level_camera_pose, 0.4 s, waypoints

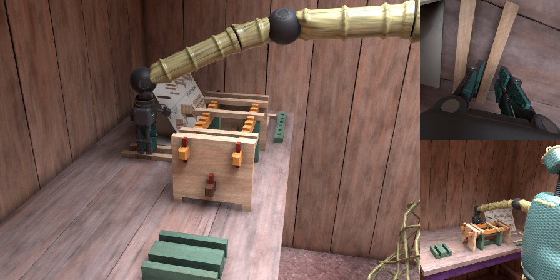R -213 575 1263, 0 100 0, -21 0 -98, 32. Base. Camera 621, 0 40 92, 100 0 0
R447644566500600500479500402032 B500500500

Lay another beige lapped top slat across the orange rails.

R447648566500600500478500402032
